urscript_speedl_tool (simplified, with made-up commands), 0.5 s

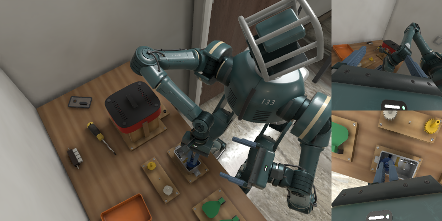R 67 1016 384, -16 94 -31, -89 0 46, 12. L 170 795 309, -90 7 42, 41 -16 90, 110. Base. Camera 1090, -3 85 52, 100 4 0

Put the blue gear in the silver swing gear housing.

right: speedl(in_tool([-0.011, 0.000, 0.025, 0.00, 0.01, 0.00]), a=5)
right: rq_move(254)
left: speedl(in_tool([0.000, 0.000, 0.000, 0.00, 0.00, 0.00]), a=5)
left: rq_move(0)
set_base([0.000, 0.000, 0.000])
